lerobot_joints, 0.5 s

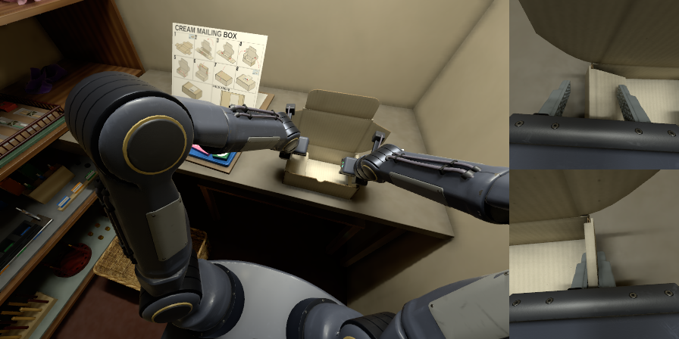R joints -23 20 -15 114 -51 24 48, 514 -182 21, 54 -1 -84, -1 -100 0, 9. L joints -52 29 -29 106 -27 24 42, 520 25 62, 57 -14 -81, -9 -99 11, 66. Torso joints 359. Base. Head 16 52. Camera 44 20 546, 59 17 -79, 28 -96 0
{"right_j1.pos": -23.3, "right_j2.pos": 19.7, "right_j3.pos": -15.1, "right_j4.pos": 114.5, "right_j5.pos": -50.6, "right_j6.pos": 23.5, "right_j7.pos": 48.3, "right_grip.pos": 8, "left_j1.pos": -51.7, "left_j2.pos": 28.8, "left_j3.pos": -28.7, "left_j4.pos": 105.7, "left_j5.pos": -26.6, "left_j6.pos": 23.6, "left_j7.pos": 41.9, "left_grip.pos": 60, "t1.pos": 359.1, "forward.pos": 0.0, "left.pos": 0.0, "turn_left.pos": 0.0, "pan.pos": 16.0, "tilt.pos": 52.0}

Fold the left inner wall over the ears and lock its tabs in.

{"right_j1.pos": -24.6, "right_j2.pos": 19.7, "right_j3.pos": -16.7, "right_j4.pos": 115.1, "right_j5.pos": -53.2, "right_j6.pos": 22.1, "right_j7.pos": 51.0, "right_grip.pos": 0, "left_j1.pos": -57.3, "left_j2.pos": 34.3, "left_j3.pos": -35.1, "left_j4.pos": 105.9, "left_j5.pos": -30.2, "left_j6.pos": 25.6, "left_j7.pos": 48.9, "left_grip.pos": 60, "t1.pos": 358.8, "forward.pos": 0.0, "left.pos": 0.0, "turn_left.pos": 0.0, "pan.pos": 15.9, "tilt.pos": 52.0}
